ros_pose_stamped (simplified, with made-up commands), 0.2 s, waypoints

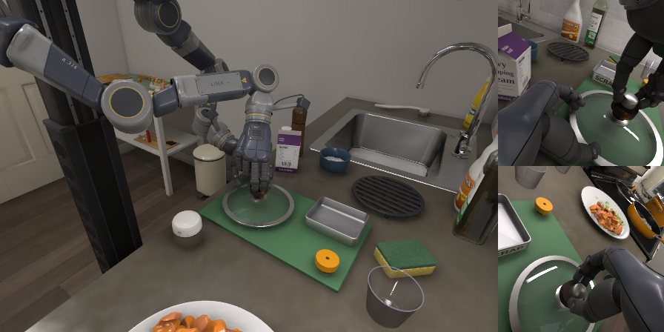R 519 89 86, 0 0 -100, 46 -89 0, 24, tips 15 27 125, 24 67 125, 6 66 126, -9 40 66, -21 39 59. L 463 142 37, 57 -55 -61, -74 -67 -8, 61, tips 19 -10 124, 23 -86 125, 9 -87 125, -10 -41 64, -21 -39 58. Base. Camera 806 -384 461, -48 71 -52, 82 57 2
right_pose: {position: {x: 0.5187, y: 0.0894, z: 0.0860}, orientation: {x: 0.972, y: 0.235, z: -0.001, w: 0.001}}
right_gripper: {position: 0.0245}
right_thumb: {thumb_x: 0.0152, thumb_y: 0.0270, thumb_z: 0.1248}
right_index: {index_x: 0.0237, index_y: 0.0671, index_z: 0.1252}
right_middle: {middle_x: 0.0064, middle_y: 0.0658, middle_z: 0.1256}
right_ring: {ring_x: -0.0095, ring_y: 0.0402, ring_z: 0.0656}
right_little: {little_x: -0.0210, little_y: 0.0386, little_z: 0.0592}
left_pose: {position: {x: 0.4631, y: 0.1419, z: 0.0372}, orientation: {x: 0.812, y: -0.380, z: 0.419, w: 0.145}}
left_gripper: {position: 0.0615}
left_thumb: {thumb_x: 0.0186, thumb_y: -0.0097, thumb_z: 0.1244}
left_index: {index_x: 0.0232, index_y: -0.0856, index_z: 0.1253}
left_middle: {middle_x: 0.0089, middle_y: -0.0869, middle_z: 0.1249}
left_ring: {ring_x: -0.0097, ring_y: -0.0407, ring_z: 0.0639}
left_little: {little_x: -0.0213, little_y: -0.0393, little_z: 0.0578}
base: {forward: 0.0000, left: 0.0000, turn_left: 0.000}

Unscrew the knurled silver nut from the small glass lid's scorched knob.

right_pose: {position: {x: 0.5195, y: 0.0897, z: 0.0853}, orientation: {x: 0.971, y: 0.239, z: 0.001, w: -0.003}}
right_gripper: {position: 0.0198}
right_thumb: {thumb_x: 0.0152, thumb_y: 0.0276, thumb_z: 0.1248}
right_index: {index_x: 0.0237, index_y: 0.0627, index_z: 0.1258}
right_middle: {middle_x: 0.0064, middle_y: 0.0599, middle_z: 0.1256}
right_ring: {ring_x: -0.0095, ring_y: 0.0402, ring_z: 0.0657}
right_little: {little_x: -0.0209, little_y: 0.0388, little_z: 0.0585}
left_pose: {position: {x: 0.4631, y: 0.1428, z: 0.0303}, orientation: {x: 0.815, y: -0.379, z: 0.412, w: 0.148}}
left_gripper: {position: 0.0627}
left_thumb: {thumb_x: 0.0148, thumb_y: -0.0085, thumb_z: 0.1243}
left_index: {index_x: 0.0232, index_y: -0.0854, index_z: 0.1253}
left_middle: {middle_x: 0.0058, middle_y: -0.0860, middle_z: 0.1256}
left_ring: {ring_x: -0.0099, ring_y: -0.0409, ring_z: 0.0633}
left_little: {little_x: -0.0211, little_y: -0.0393, little_z: 0.0580}
